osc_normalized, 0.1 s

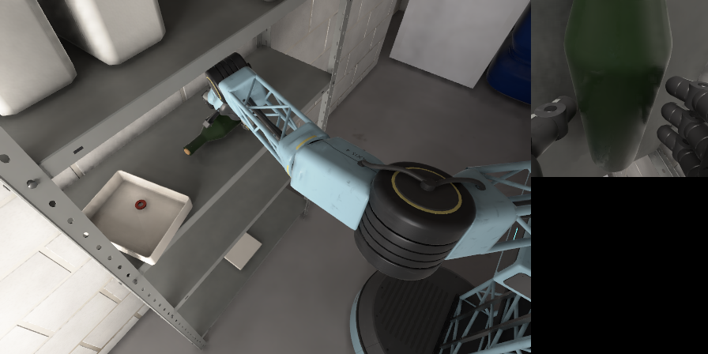R 919 138 50, 40 -38 -83, 90 0 44, 91, tips 0 -58 176, 30 56 178, 0 57 178, -30 57 178. Camera 400 650 701, 36 -47 -81, -79 -61 0

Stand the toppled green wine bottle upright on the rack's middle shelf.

[0.001, -0.003, -0.008, 0.000, 0.000, 0.000, -0.19, 0.000, 0.012, 0.001, 0.000, -0.019, 0.000, 0.000, -0.010, 0.005, 0.000, -0.013, 0.000]
